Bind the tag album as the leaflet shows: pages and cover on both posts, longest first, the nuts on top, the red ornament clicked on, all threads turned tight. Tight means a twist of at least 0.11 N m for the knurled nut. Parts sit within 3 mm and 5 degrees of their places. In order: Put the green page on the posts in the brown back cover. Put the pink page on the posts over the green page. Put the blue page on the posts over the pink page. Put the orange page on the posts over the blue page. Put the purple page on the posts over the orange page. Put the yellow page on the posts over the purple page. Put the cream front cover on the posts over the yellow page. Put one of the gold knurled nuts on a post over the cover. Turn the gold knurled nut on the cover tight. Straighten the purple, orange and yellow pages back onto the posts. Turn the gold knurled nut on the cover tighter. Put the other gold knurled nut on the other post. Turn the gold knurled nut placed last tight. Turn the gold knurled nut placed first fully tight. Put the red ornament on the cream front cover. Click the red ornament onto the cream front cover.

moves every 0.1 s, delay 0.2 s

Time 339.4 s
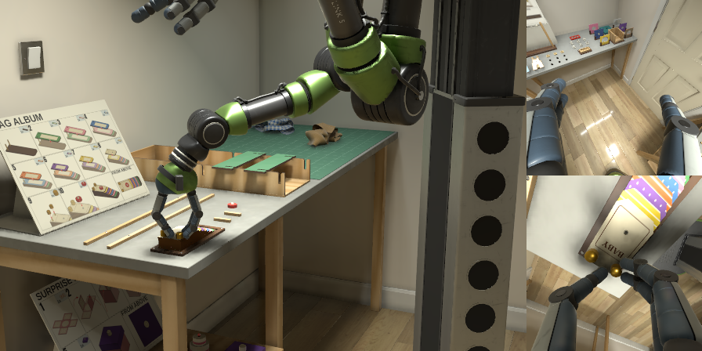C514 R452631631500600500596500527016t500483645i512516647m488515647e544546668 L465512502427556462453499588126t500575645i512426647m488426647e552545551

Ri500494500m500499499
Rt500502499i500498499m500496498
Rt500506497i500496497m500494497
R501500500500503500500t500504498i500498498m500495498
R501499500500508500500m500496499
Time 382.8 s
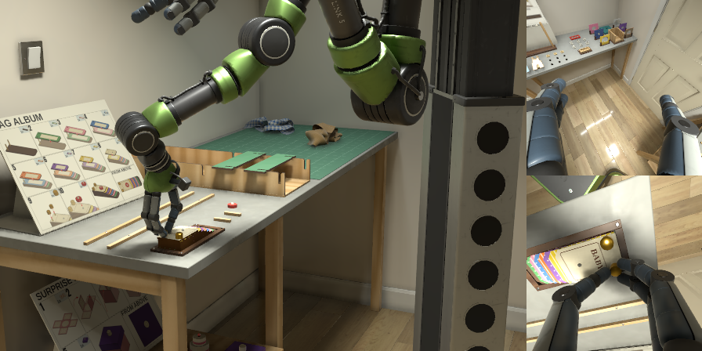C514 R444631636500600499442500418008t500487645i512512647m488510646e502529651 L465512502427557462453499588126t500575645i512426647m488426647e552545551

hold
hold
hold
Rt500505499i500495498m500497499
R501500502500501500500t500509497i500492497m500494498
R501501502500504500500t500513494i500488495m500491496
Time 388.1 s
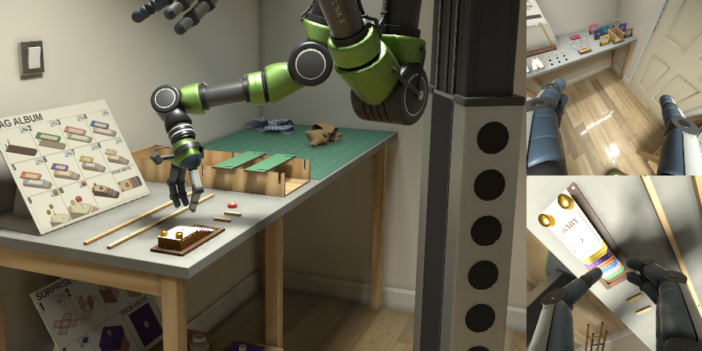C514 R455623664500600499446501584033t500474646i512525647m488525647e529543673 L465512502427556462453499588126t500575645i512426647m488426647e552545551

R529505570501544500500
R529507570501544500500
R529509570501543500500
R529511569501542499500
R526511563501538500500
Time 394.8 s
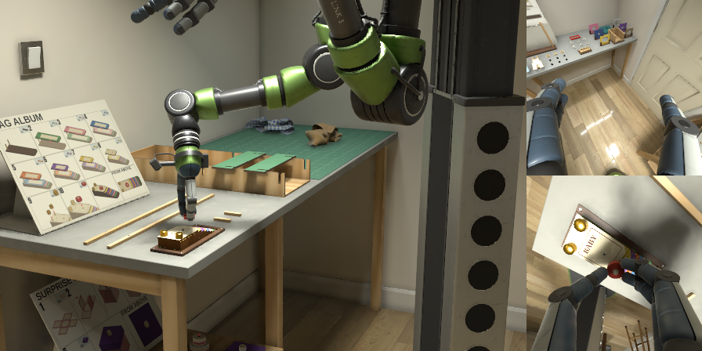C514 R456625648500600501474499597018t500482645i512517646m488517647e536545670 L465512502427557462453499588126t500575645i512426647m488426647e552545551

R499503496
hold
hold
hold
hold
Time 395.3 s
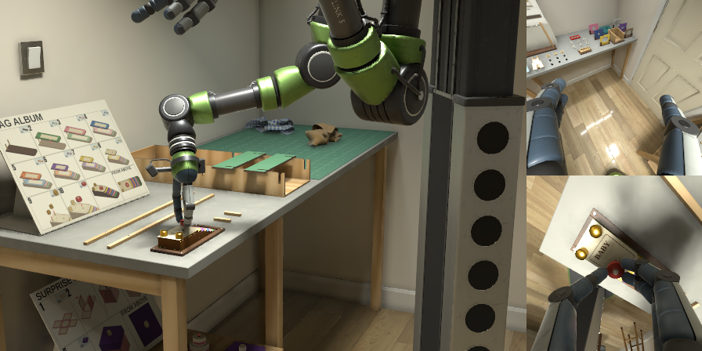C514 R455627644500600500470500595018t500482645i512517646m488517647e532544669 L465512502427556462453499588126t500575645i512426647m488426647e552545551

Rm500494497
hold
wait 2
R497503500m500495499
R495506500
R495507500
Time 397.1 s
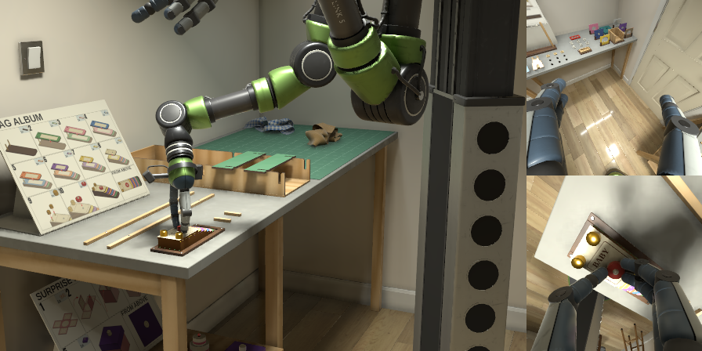C514 R454631644500600500470500595018t500483645i512517646m488517646e528543669 L465512502427556462453499588126t500575645i512426647m488426647e552545551

Rt500501500i500499500m500499500
R501500500t500499500i500501500m500501500
Rt500498500i500502500m500502500
Rt500497500i500503500m500503500
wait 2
R501499501
hold
R501498501
R500497501
R500493501t500499500
R501490500
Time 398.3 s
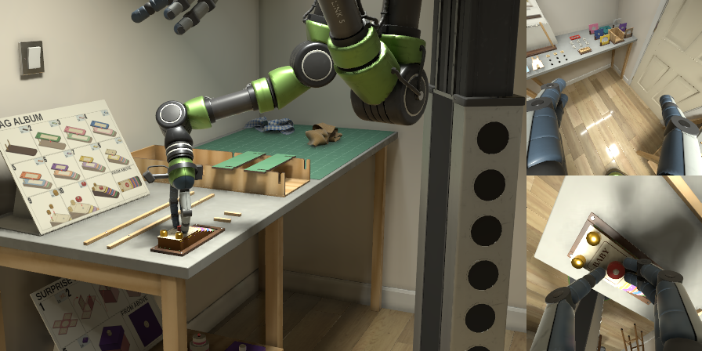C514 R454631644500600500470500595025t500479645i512521647m488521647e529543669 L465512502427556462453499588126t500575645i512426647m488426647e552545551

R501491500
R501493500
hold
hold
hold
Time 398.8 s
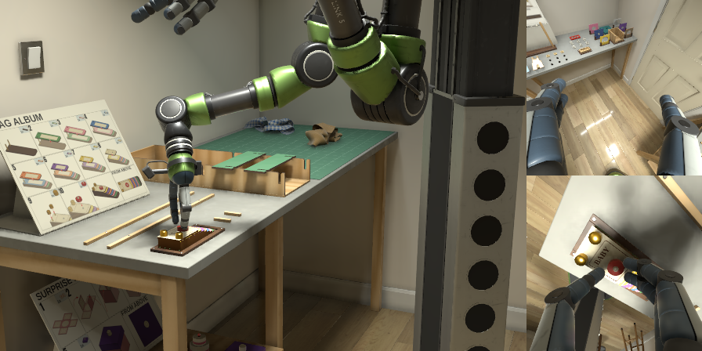C514 R453628644500600500470500595026t500478645i512521647m488521647e529543669 L465512502427556462453499588126t500575645i512426647m488426647e552545551

hold
Rt500514500i500489500m500489500
hold
Ri500488499m500489499
Ri500492498m500492498
Rt500502499m500495499
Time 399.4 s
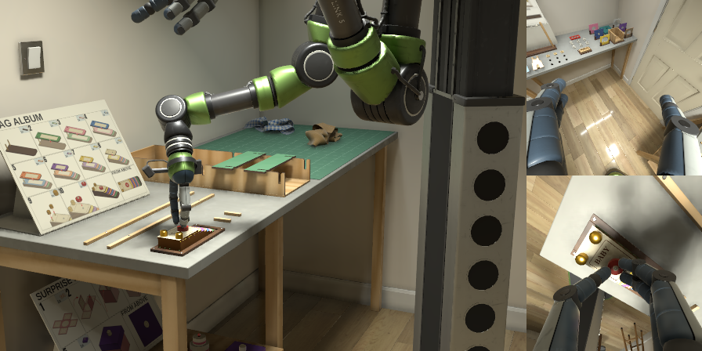C514 R453628644500600500470500595007t500489646i512513647m488513647e530543669 L465512502427556462453499588126t500575645i512426647m488426647e552545551

hold
hold
Ri500499500
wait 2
R501501501
R501503502
R501505502
R501506502
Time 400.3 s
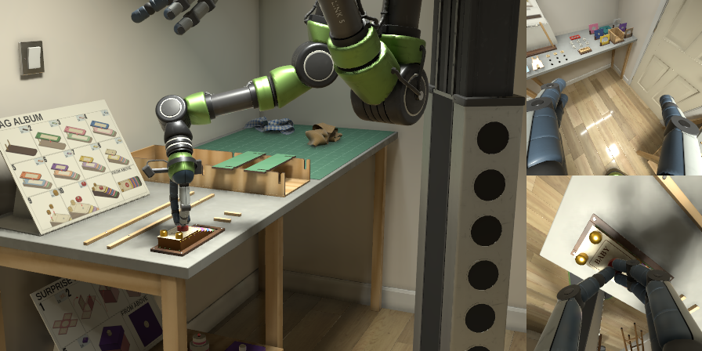C514 R453628644500600500470500595000t500492645i512506645m488507646e530543669 L465512502427556462453499588126t500575645i512426647m488426647e552545551

R500506501
R501507501t500500501
R501508501m500499500
R501509501t500500502
Rt500499502
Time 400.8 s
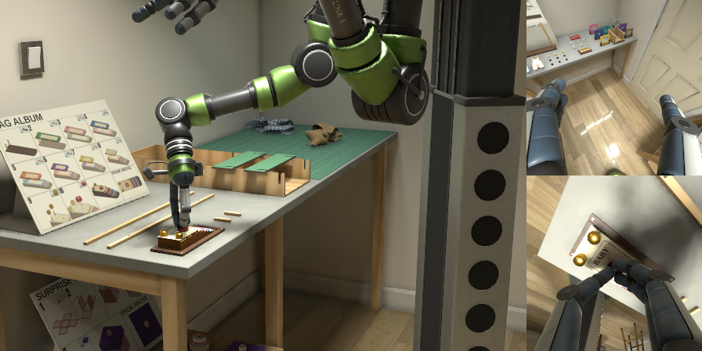C514 R453629644500600500470500595000t500493644i512506645m488506645e529543669 L465512502427556462453499588126t500575645i512426647m488426647e552545551

Rt500497503
R501505502t500495503
R500502502
R501498502t500497500
R501495502t500496500
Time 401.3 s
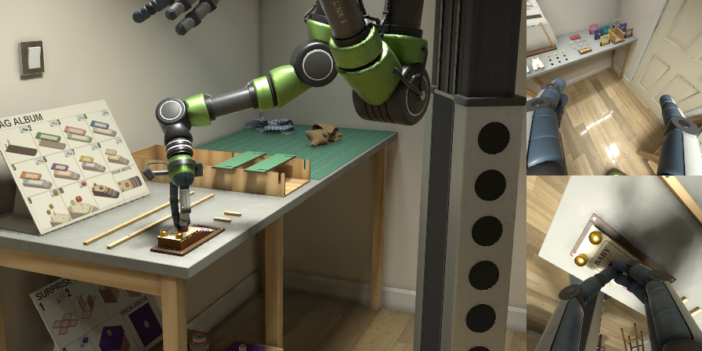C514 R453629644500600499470500595000t500494645i512506645m488506645e528543669 L465512502427556462453499588126t500575645i512426647m488426647e552545551

R501495501t500496500
Rt500498500
Rt500501500m500501500
Rt500502500
Rt500502500
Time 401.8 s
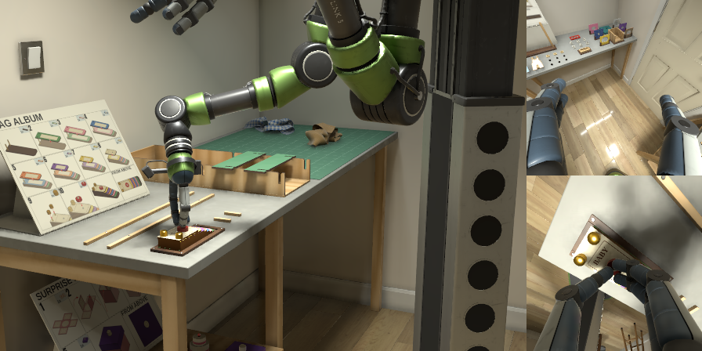C514 R453628644500600500470500595000t500490645i512506645m488506645e529544669 L464512502427557462453499588126t500575645i512426647m488426647e552545551

hold
Rt500494500i500507501m500507501
Rt500486500i500515501m500515501
R501499500i500515501
hold
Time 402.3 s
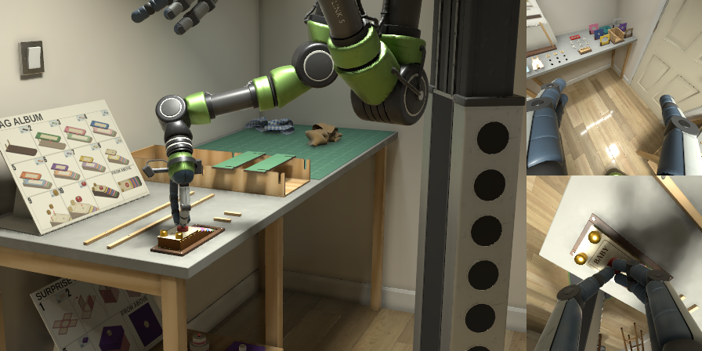C514 R453628644500600500470500595000t500491645i512507645m488507646e530543669 L465512502427557462453499588126t500575645i512426647m488426647e552545551

hold
R501500500
R501501500
R501504500
R501507500
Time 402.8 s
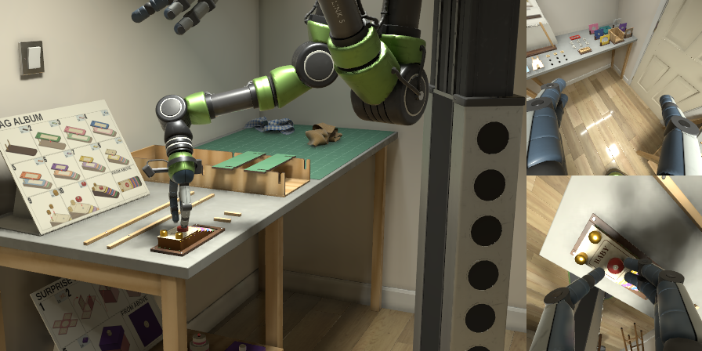C514 R453628644500600500470500595026t500478645i512522647m488521647e530544669 L465512502427556462453499588126t500575645i512426647m488426647e552545551

R501508500
R501508500
hold
hold
hold
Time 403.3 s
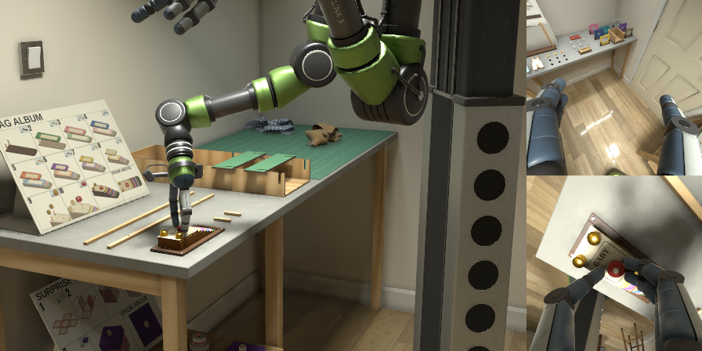C514 R453630644500600500470500595026t500478645i512522647m488521647e529543669 L465512502427557462453499588126t500575645i512426647m488426647e552545551

hold
Rt500503500i500496500m500496500
Rt500504500i500495500m500495500
hold
Rt500504501i500495500m500499500
Rt500502501i500499500m500499500
Rt500502499i500497499m500497499
Rt500503498m500496499
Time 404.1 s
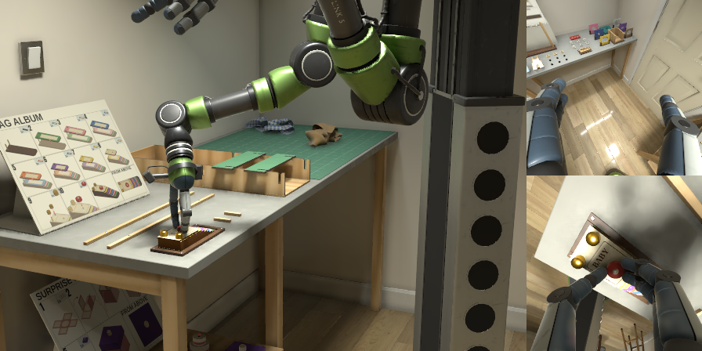C514 R453631644500600500470500595020t500481645i512518647m488518647e528543669 L465512502427556462453499588126t500575645i512426647m488426647e552545551

Rt500505498i500494499m500494499
Ri500495499
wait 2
R501499501
R501498501
R501497501
R501496500
R501495500
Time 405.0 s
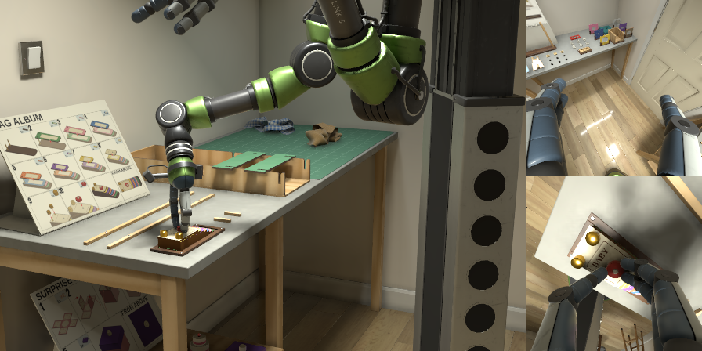C514 R454631644500600500470500595018t500482645i512517647m488517647e529543669 L465512502427557462453499588126t500575645i512426647m488426647e552545551

R501494500
Rt500503499i500496499m500496499
Rm500497499
Rt500501500
hold
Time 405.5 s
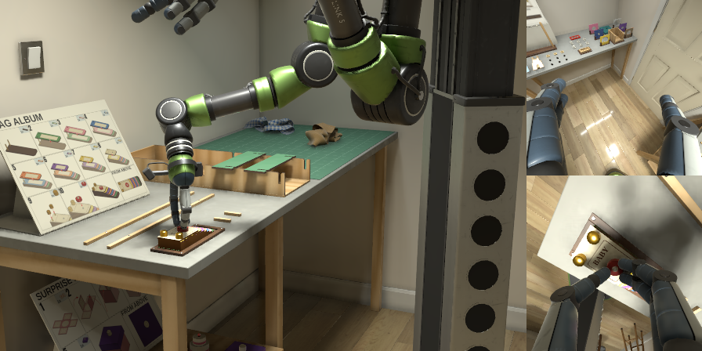C514 R454629644500600500470500595010t500487644i512514646m488514646e529543669 L465512502427556462453499588126t500575645i512426647m488426647e552545551

hold
R501493500t500489501i500511500m500511500
R501485500500500501500t500480502i500522500m500522500
R504475501498500505500t500475501i500527500m500528500
R507468502497500510500i500518500m500518500
R511463504494501517500i500508500m500508500
R514460505493501523500
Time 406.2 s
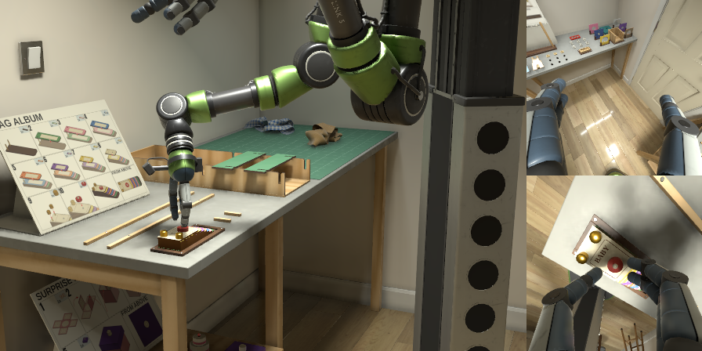C514 R454625644498600500470500595043t500471646i512530647m488530647e532544669 L465512502427557462453499588126t500575645i512426647m488426647e552545551

R517460505491501527500
R517462505491501529500
R518464505491502530500
R517467505491502530500
R515471505492502528500
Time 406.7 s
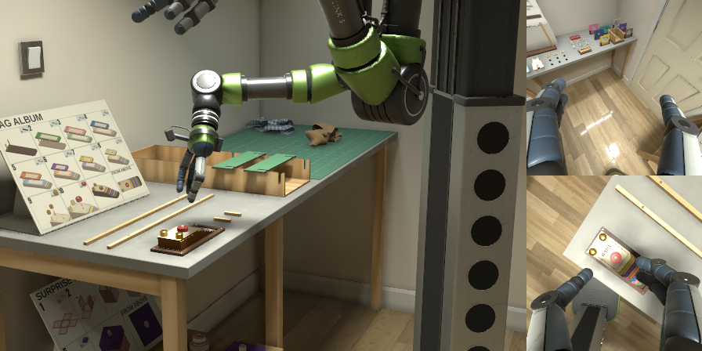C514 R458610645469595490471500596061t500461645i512538647m488538647e555546671 L465512502427556462453499588126t500575645i512426647m488426647e552545551

R513475505494502524500
R510481504495501519500
R508486503497501514500
R505491502498501510500
R503495501498501506500
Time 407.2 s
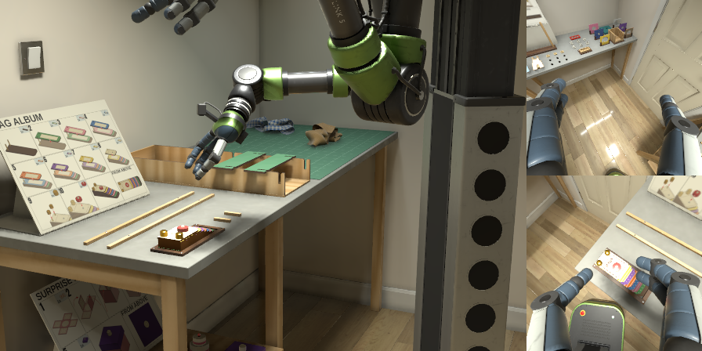C514 R463599647438577482473500596061t500461645i512538647m488538647e577542670 L465512502427556462453499588126t500575645i512426647m488426647e552545551

R502497501
hold
hold
hold
hold
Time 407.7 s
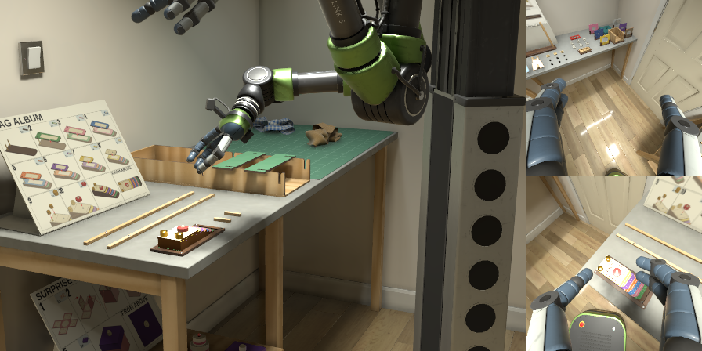C514 R464596647432571481474500596061t500461645i512538647m488538647e582541669 L465512502427556462453499588126t500575645i512426647m488426647e552545551

hold
hold
hold
hold
hold
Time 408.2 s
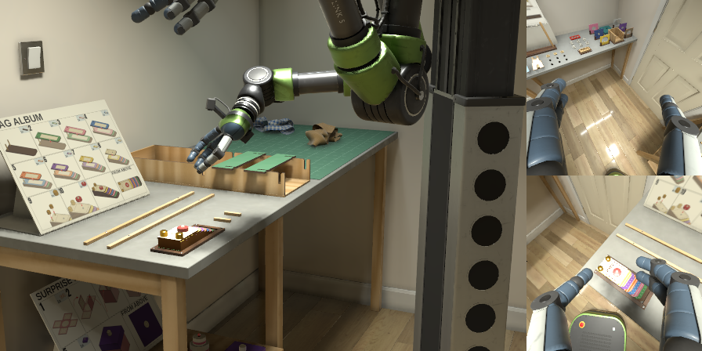C514 R464596647432571481474500596061t500461645i512538647m488538647e582541669 L465512502427556462453499588126t500575645i512426647m488426647e552545551

hold
hold
hold
hold
hold
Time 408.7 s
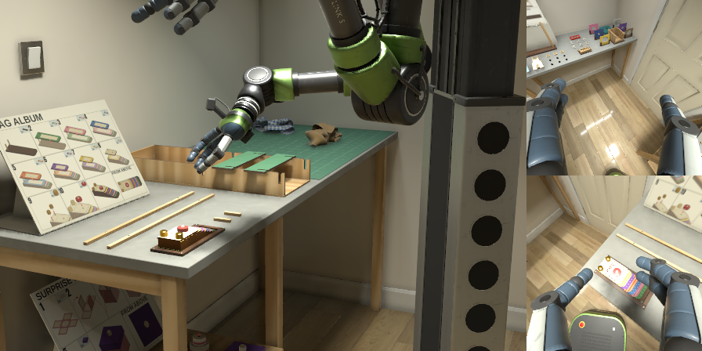C514 R464596647432571481474500596061t500461645i512538647m488538647e582541669 L465512502427556462453499588126t500575645i512426647m488426647e552545551

done
